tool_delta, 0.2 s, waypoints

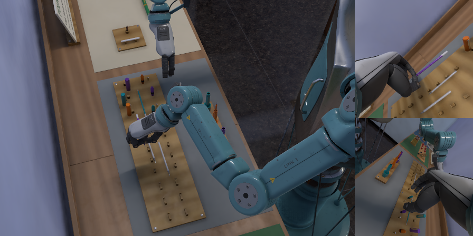R -28 952 860, 0 100 0, 11 0 -99, 45, tips 15 17 124, 21 77 125, 4 77 125. L -94 1016 618, -5 100 -3, 97 5 25, 0, tips 18 -38 106, 19 -53 108, 7 -44 65. Base. Camera 1097, 0 82 57, 100 0 0

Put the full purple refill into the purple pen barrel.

R500500500500500500501t500500500i500500500m500500500 L498535463538489539501t501497498i501502498m500500500 B500500500
